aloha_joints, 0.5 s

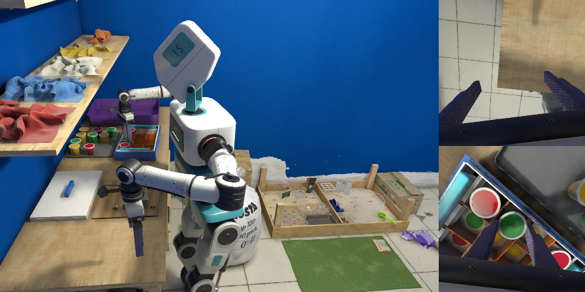R joints 100 106 -102 104 -93 89 -16, 285 -572 68, 0 0 -100, 25 -97 0, 55. L joints 131 72 -124 117 -77 90 -139, 380 350 162, 0 0 -100, 0 -100 0, 128. Torso joints 388. Base. Camera 462 1201 956, -35 -81 -47, -93 37 5
[2.289, 1.263, -2.163, 2.040, -1.346, 1.569, -2.426, 1.00, 1.747, 1.844, -1.784, 1.812, -1.625, 1.545, -0.282, 0.43, 0.388, 0.000, 0.000, 0.000]

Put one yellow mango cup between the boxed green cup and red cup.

[2.289, 1.262, -2.163, 2.040, -1.346, 1.569, -2.426, 1.00, 1.739, 1.850, -1.793, 1.820, -1.633, 1.519, -0.280, 0.47, 0.388, 0.000, 0.000, 0.000]
